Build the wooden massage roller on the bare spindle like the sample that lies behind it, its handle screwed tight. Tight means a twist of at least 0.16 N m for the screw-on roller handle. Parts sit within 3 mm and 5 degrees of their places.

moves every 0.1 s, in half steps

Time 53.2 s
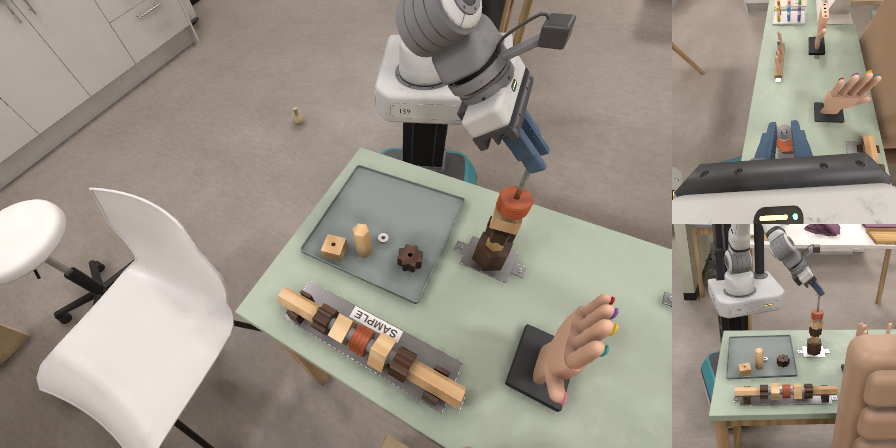C555 R553595334559576472458500409020e532511433

R495542503495500488500
R497550501496500492500
R499558502
R497558501
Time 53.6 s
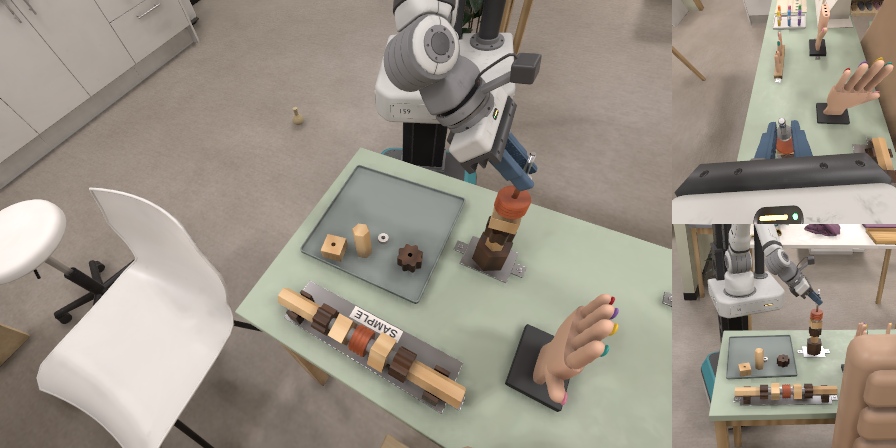C555 R553607334564571471458500409020e530514427

R500546500
R500528500
R500512500
R500504500
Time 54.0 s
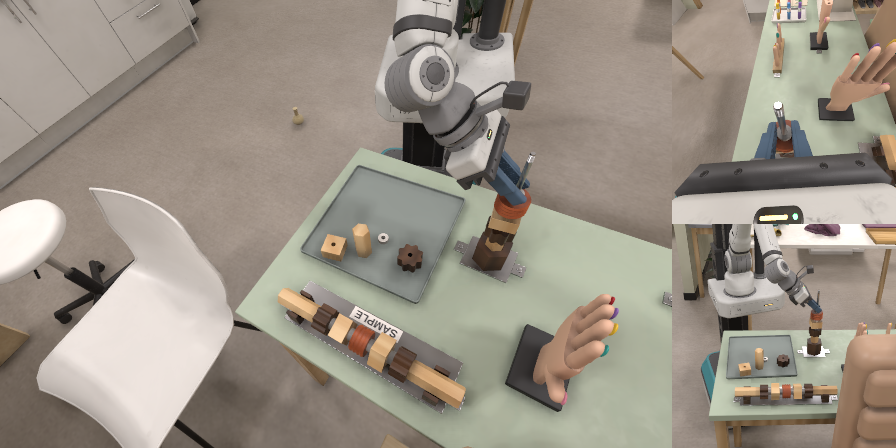C555 R552612334564571470458500409020e529515425

hold
R500502500500500500500
hold
hold
R500502500500500500535
